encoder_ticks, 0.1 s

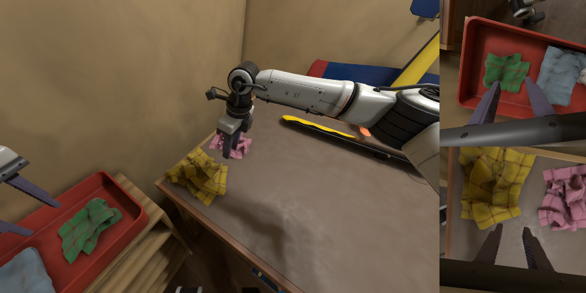R joints 91 18 -88 82 -90 87 9, 514 -36 922, 6 7 -100, 82 -57 1, 41. L joints 58 103 -48 132 102 -94 -71, 272 407 964, 0 1 -100, -98 22 1, 50. Torso joints 336. Base. Head 0 45. Camera 151 0 1307, 71 0 -71, 0 -100 0
3087,2248,1043,2978,1022,3040,2150,41,2713,3225,1499,3553,3212,983,1241,50,336,0,0,2048,2050,2560

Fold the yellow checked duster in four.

3087,2248,1043,2977,1023,3040,2148,41,2703,3055,1557,3505,3166,885,1296,50,336,0,0,2048,2051,2560
